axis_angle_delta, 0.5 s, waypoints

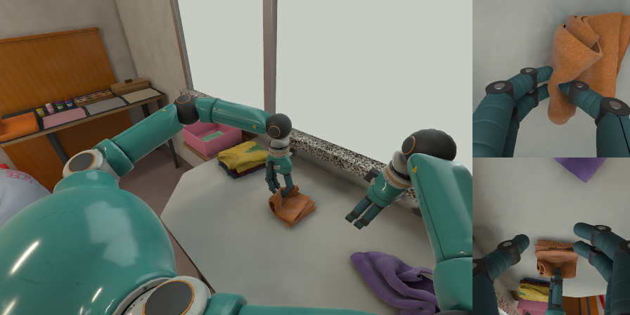R 581 -263 134, 7 33 -94, -99 -9 -10, 49, tips 0 -33 145, 12 32 146, -12 33 146. L 557 -19 57, 0 -4 -100, 1 -100 4, 5, tips 0 17 146, 12 -5 147, -12 -5 148. Base. Camera 105 -405 598, 50 66 -56, 77 -64 -8

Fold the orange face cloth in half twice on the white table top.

right position: 0.0 0.0 0.0; gripper: 4.9; index: 0.0 0.0 0.0; middle: 0.0 0.0 0.0
left position: 0.0 1.1 -2.3; rotation: -1.00 0.04 -0.05 2.5; gripper: 0.0; thumb: 0.0 -1.5 -0.6; index: 0.0 1.1 -0.5; middle: 0.0 1.2 -0.6
base: 0.0 0.0 0.0
